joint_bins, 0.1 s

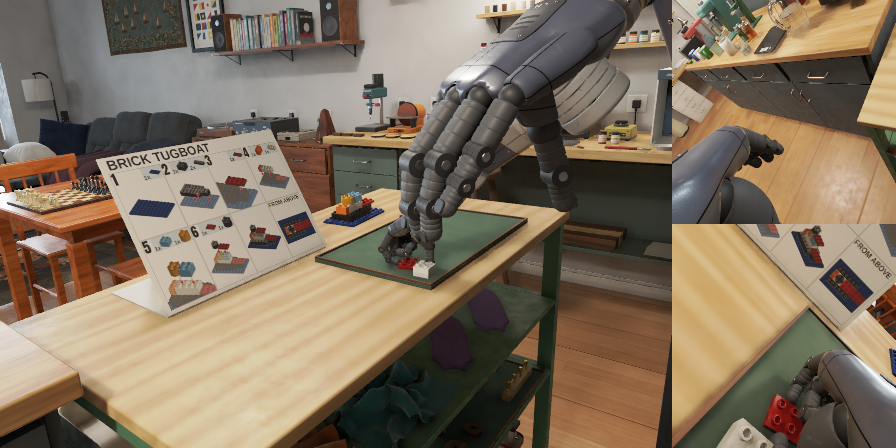R joints -50 76 137 118 -8 -38 -73, 361 -305 3, 0 0 -100, 74 -68 0, 18, tips 17 23 106, 17 68 107, 6 44 74, -10 40 66, -21 39 59. L joints 25 57 -13 98 22 -115 2, 535 286 295, 0 0 -100, -100 0 0, 96, tips 15 12 123, 21 -106 124, 4 -106 125, -13 -107 122, -28 -104 102. Torso joints 641. Base. Camera 731 606 396, -23 -93 -29, -96 26 -6

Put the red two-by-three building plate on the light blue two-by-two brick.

128 128 128 128 128 128 128 40 128 126 127 128 130 127 128 128 128 128 128 128 128 128 128 128 128 128 128 128 128 128 255 128 128 128 128 128 128 128 128 128 128 128 128 128 128 128 128 128 128 128
